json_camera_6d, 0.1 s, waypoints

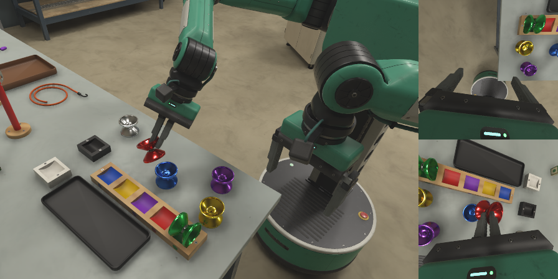R -124 4 669, -45 81 38, -88 -46 -6, 7. L 156 79 493, -7 75 65, -66 -53 54, 110. Camera 569, 7 -75 -65
{"right": {"position": [-0.124, 0.004, 0.669], "rotation": [-0.126, 0.363, -0.923, -0.884, -0.464, -0.062], "gripper": 0.007}, "left": {"position": [0.156, 0.079, 0.493], "rotation": [-0.750, 0.391, -0.534, -0.658, -0.529, 0.536], "gripper": 0.110}}

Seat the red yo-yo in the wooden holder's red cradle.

{"right": {"position": [-0.120, 0.013, 0.656], "rotation": [-0.144, 0.309, -0.940, -0.915, -0.402, 0.008], "gripper": 0.000}, "left": {"position": [0.156, 0.079, 0.493], "rotation": [-0.749, 0.391, -0.535, -0.658, -0.529, 0.536], "gripper": 0.110}}
